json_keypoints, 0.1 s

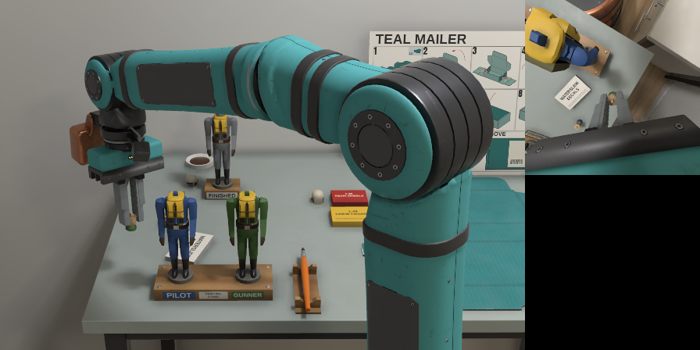R 625 36 114, -12 7 -99, 0 100 7, 14. Base. Camera -282 534 718, 67 -58 -46, -65 -76 0
{"arm": {"points": [638.9, 27.9, 233.0, 625.0, 19.0, 112.9, 625.1, 53.4, 115.3]}, "base": [0.0, 0.0, 0.000]}

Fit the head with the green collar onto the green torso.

{"arm": {"points": [624.6, 18.3, 270.8, 622.1, 9.2, 150.3, 611.1, 37.0, 152.1]}, "base": [-0.1, 0.0, 0.000]}
